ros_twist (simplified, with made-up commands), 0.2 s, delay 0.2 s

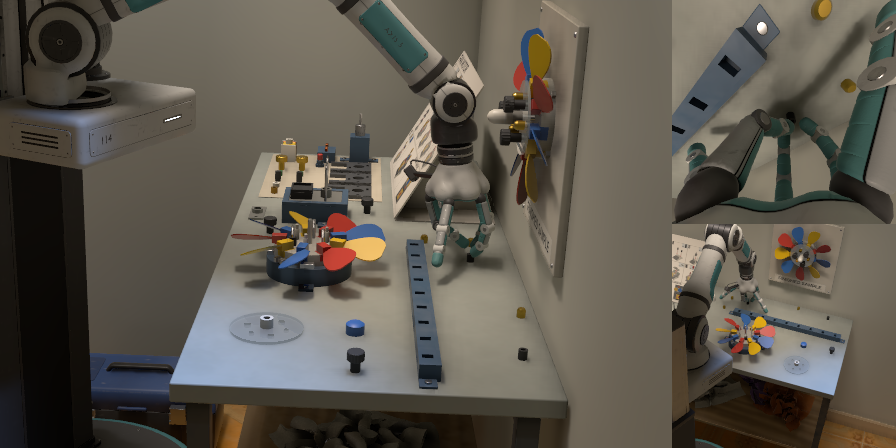R 653 277 27, 12 4 -99, 94 33 12, 27, tips 0 7 136, 113 -37 129, 17 24 147, -17 23 147, -113 -37 129. Camera 1183 -1358 614, -40 86 -31, 90 43 3

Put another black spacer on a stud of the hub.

twist: {linear: {x: 0.004, y: -0.001, z: 0.001}, angular: {x: 0.00, y: 0.00, z: 0.00}}
gripper: {position: 0.027}
thumb: {thumb_x: 0.000, thumb_y: 0.000, thumb_z: 0.000}
index: {index_x: 0.000, index_y: 0.000, index_z: 0.000}
middle: {middle_x: 0.000, middle_y: 0.000, middle_z: 0.000}
ring: {ring_x: 0.000, ring_y: 0.000, ring_z: 0.000}
little: {little_x: 0.000, little_y: 0.000, little_z: 0.000}
